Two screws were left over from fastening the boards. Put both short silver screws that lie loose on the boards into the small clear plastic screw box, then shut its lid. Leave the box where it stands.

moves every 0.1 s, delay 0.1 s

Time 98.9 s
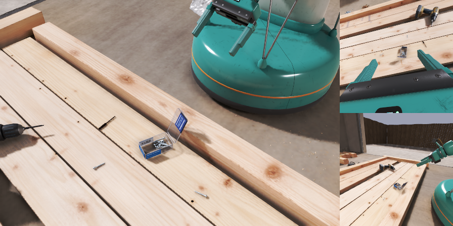C544 R525601413443562447430496571110e576579498

hold
R500499496498500499500
R500497491495500499500e496504497
R500496488493500498500e494505496
R500496487493500498500
R500493478489501496500
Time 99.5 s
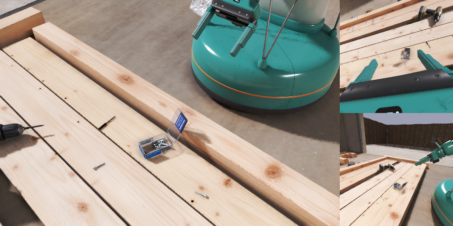C544 R525600409444559442430505571110e575580497

R499488466483501494500
R499484454476501492500e504498480
R498479443471501490500e502500473
R497477438470500489500e499500465
R497477437472499490494e495502461
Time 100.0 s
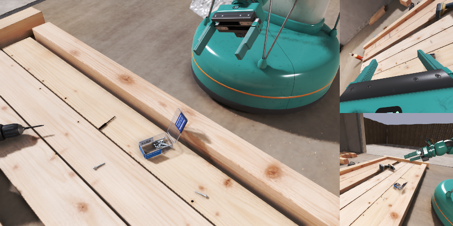C544 R524591383450537422436544563110e577578484

R497479438476498492500
R496481437479496495484
R497482437483494500500
R499485437488493505481e472507454
R504489436492489511500
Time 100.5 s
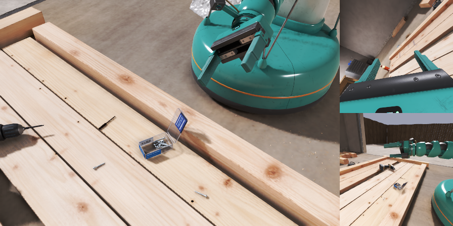C544 R522581350456511411435565540075e568579459

R508493436496485519481
R508499444500483525500
R508507456502481529486
R505514473504482526500e468500482
R503513486503485521500e480495490
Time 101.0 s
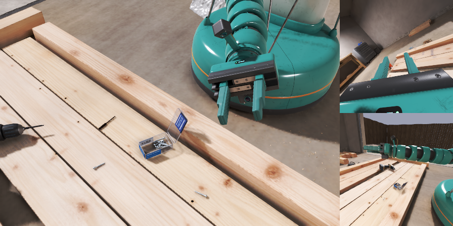C544 R523581324481496402406531517042e545585442

R505514492503486517500
R502512495502487516495
R503518499504484518500
R502525503507479521500
R502532508509477522500
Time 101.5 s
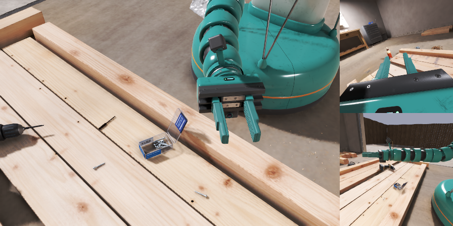C544 R525589322510502401401498490037e533585440

R501537512511477521500
R502541515514477520500
R501544518517478518500
R499546522519480515500
R496547524521481514500
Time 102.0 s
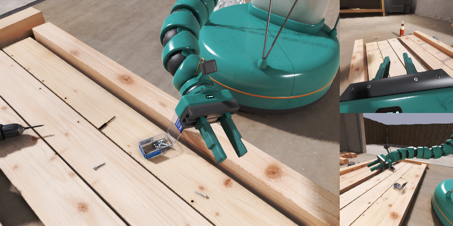C544 R526612331541535416417476450037e515584438

R493547526523483513500
R492547528524485513500
R491542529525488512500
R491537529525490511500
R493530527522492509500
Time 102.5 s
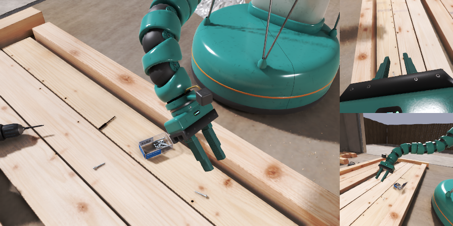C544 R521635345547573451437488423037e506576430

R495521520517495507500
R498513515512497505500
R500509511508498503500
R500504505505499502500
hold
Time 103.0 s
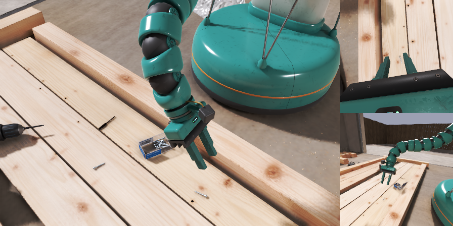C544 R520642353543585469442500418037e505572424

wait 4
R501499500
hold
R501499500
hold
hold
hold
R500502500
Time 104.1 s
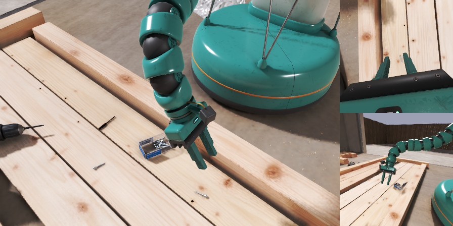C544 R520642353543585470442500418037e506572424

R500508500e500508499
R500515500e500517500
R500521500e500522500
R500526499e499521498
R500526500e499521498
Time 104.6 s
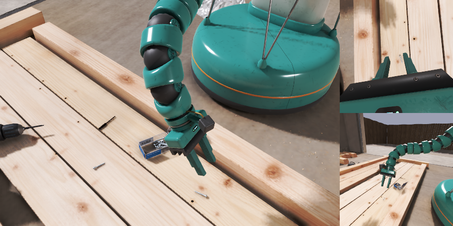C544 R520652353543585470442500418037e506580423

R500522500e499521500
R501520501e500522501
R500521501e500522500
R500520501e500521500
R500519500e500520500
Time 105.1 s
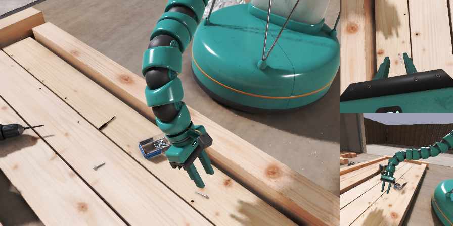C544 R520664353543585470442500418037e506591423

R500520500e500520500
R500520500e500520500
R500517500e500520500
R501512500e501520502
hold
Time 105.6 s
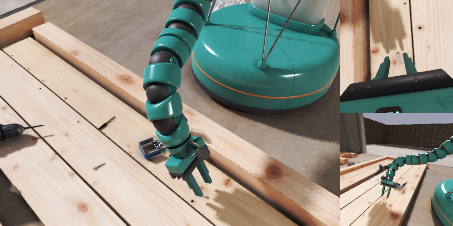C544 R520673353543585470442500418037e505600423

hold
hold
hold
hold
R498503497500500500495
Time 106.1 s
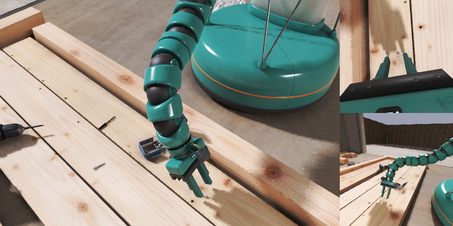C544 R520673353543585470442500418037e506603424

R497506495500500500483
R497507496
R499509500500500500500
hold
hold
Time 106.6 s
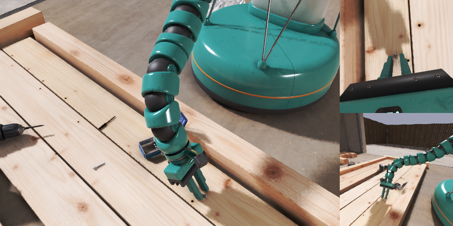C544 R519677351543585470442500418020e504600420

hold
R500500500500500500480
hold
hold
hold
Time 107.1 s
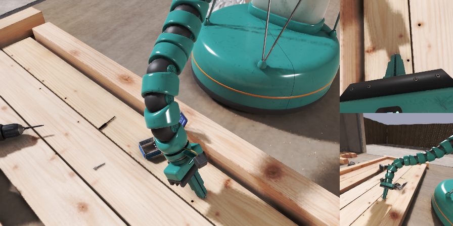C544 R519677351543585470442500418002e504600420

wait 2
R500494500
R499488501
R495480505
R491474511500500500500
R481474522500500501500
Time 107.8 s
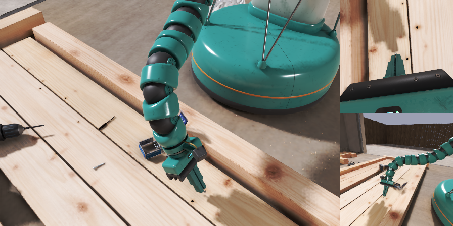C544 R518670353543585469442500419002e504601423

R470475532501500501500
R461483543
R456489547502501500500
R455499550502501501500
R455505549
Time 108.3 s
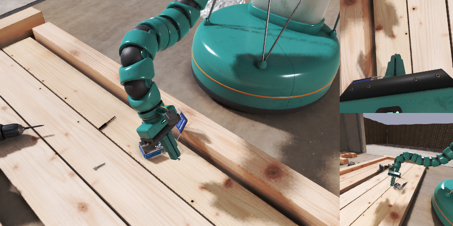C544 R497661375540587469441499420002e493608445

R463513541
R473518529501500500500
R485516517
R493511508
R498505502
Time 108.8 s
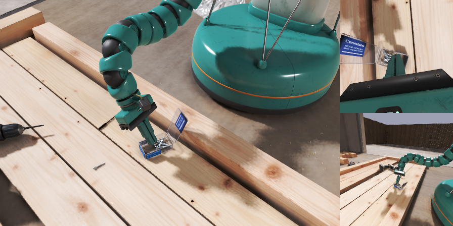C544 R485668388540587470441500420002e487611455

hold
hold
R499506501
R499513501
R499514501
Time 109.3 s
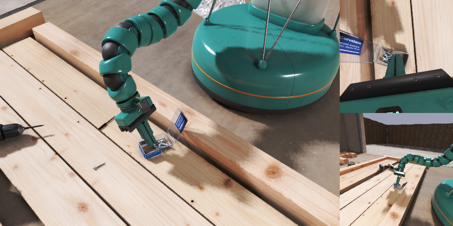C544 R485671389540587471441500420002e487612455

R500511501500500501511
R500507501
hold
hold
hold
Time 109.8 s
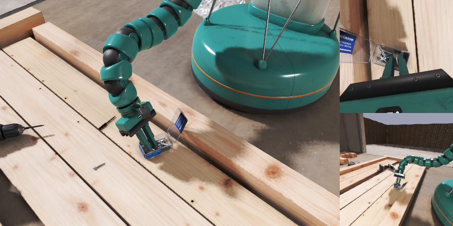C544 R485675389539587471441500420013e487613455

hold
hold
hold
hold
R499492500
R497484499500499500500
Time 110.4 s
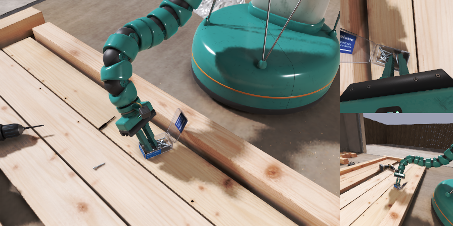C544 R485675389539587471441500420013e487613455

R492481497498496502500
R488482495495491504503
R486486494489483509500e490493503
R486490493483475514506e493497507
R487494494482470518500e497499508
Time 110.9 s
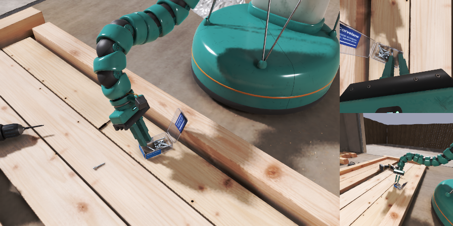C544 R479666387536587467457485411020e483609456

R488495494482469520503
R488496494483469521500
R488498494484469521500
R489499496485469522500
R489499496486470524503
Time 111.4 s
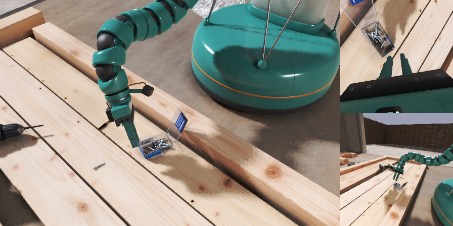C544 R472664384526587458523452415022e483610460

R490499495488470525500
R490499496490469525500
R489498495492469526500
R490498495493470527500
R489499496494470527500
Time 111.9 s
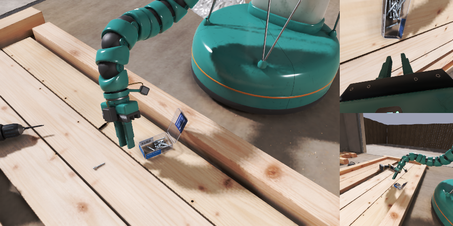C544 R467664381511587452582464455025e484610462

R490499495496469527500
R490499496498469528500
R490500496499470528500
R490501496501470527500
R490501497503470527500
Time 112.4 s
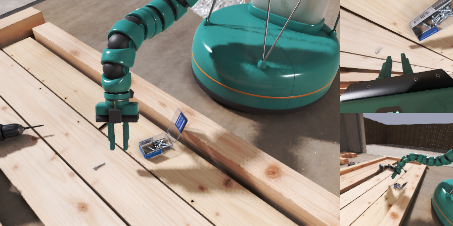C544 R461664379496586449599511510025e485609463

R490501497505470528500
R489501497506470528500
R490501497508470527500
R490501497509471526500
R490501496511470525500
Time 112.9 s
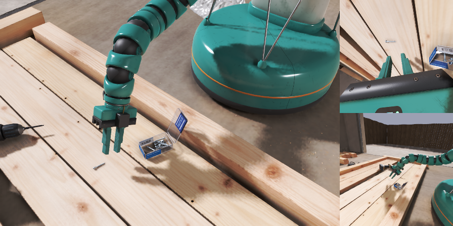C544 R456665377481586452562548562025e487607460

R489501496513470525500
R490502496514470525500
R489503497515471524500
R489504497517471522500
R490506497519471521500
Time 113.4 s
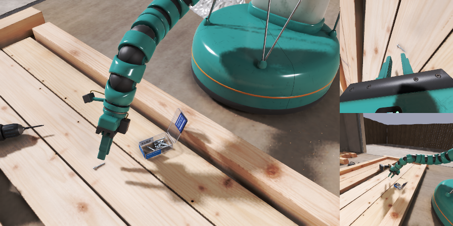C544 R450667375467585459496542591025e491604452

R491508498520471520500
R491509498519473518500
R493510498515479514500
R496510499511486509500
R500507499506493504500
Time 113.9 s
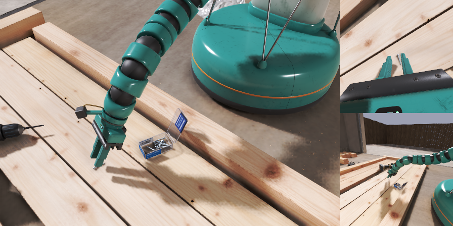C544 R445671374458585468449506586025e496604443

R500505500
hold
hold
R500499500
hold
R500500500500500501497
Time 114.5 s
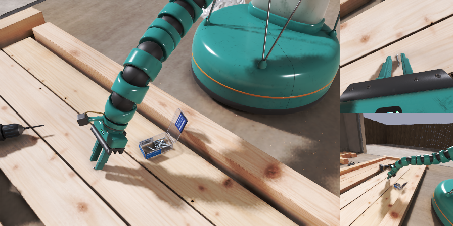C544 R445674374457585470444500583025e498604440

R500502502500501501500
R501505503500503501500e506501498
R501506503e506500496
R500506502500501500500e504500497
Re502500499
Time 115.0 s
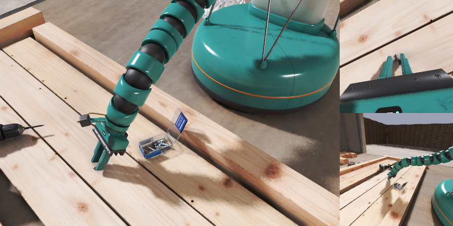C544 R445676375455585471446500584022e500604439

R501501500
hold
R501500500500500500478
hold
hold
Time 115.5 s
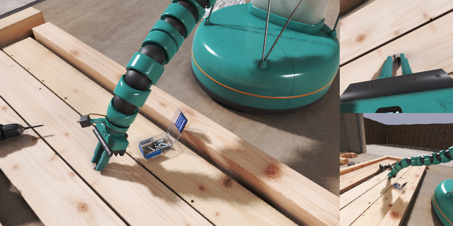C544 R445677375455585471446500584022e500604439

hold
hold
hold
hold
hold
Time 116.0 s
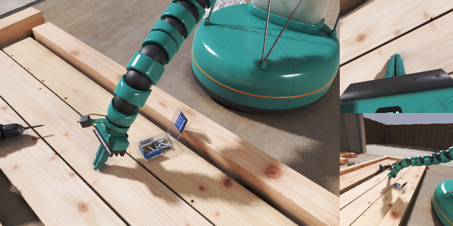C544 R445677375455585471446500584002e500604439

R499496500
R500491501
R504480502
R509473504
R518470506500500499500
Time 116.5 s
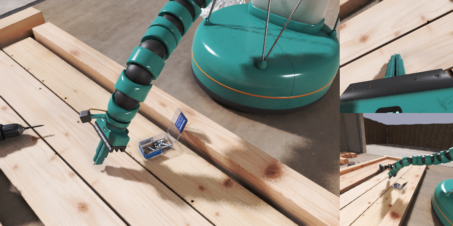C544 R447670376455585471446500584002e497603444

R528474510501500498500e490491522
R539480514501499498500e495492523
R546487518501499498500
R551497520502500498500
R551505520502500498500
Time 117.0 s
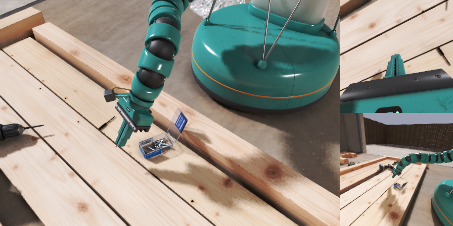C544 R468661384457586472445500584002e496601457

R541513516
R528517510
R515515505500500499500
R506509502500500499500
R502504500
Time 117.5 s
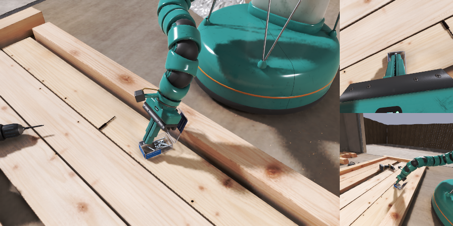C544 R481668389459587473445500584002e501607461

hold
hold
R500505500
R501510500
R501511500
